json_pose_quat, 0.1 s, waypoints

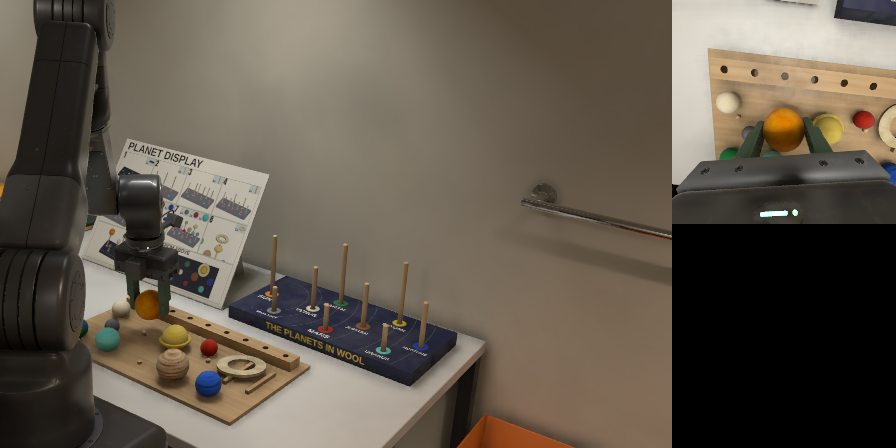R 506 230 68, 9 2 -100, 17 -99 0, 53. Base. Camera -483 -713 731, 82 46 -34, 51 -86 7
{"arm": {"position": [0.506, 0.230, 0.068], "rotation": [0.004, -0.995, -0.085, -0.045], "gripper": 0.053}, "base": [0.000, 0.000, 0.000]}

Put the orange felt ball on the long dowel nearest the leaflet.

{"arm": {"position": [0.580, 0.205, 0.118], "rotation": [0.006, -0.990, -0.133, -0.043], "gripper": 0.052}}
